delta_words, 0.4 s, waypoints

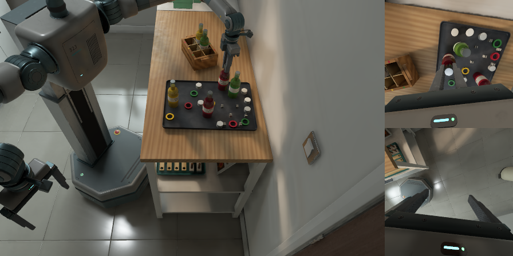R -402 790 288, 0 100 0, -45 0 -90, 128. L 207 912 1064, 0 100 0, 28 0 -96, 24. Base. Camera 1941, 3 80 59, 100 -4 0

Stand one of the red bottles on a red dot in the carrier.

R left 1 away 1 tipaway 0 L left 39 up 106 away 127 tipaway 0 close 24 B500500500
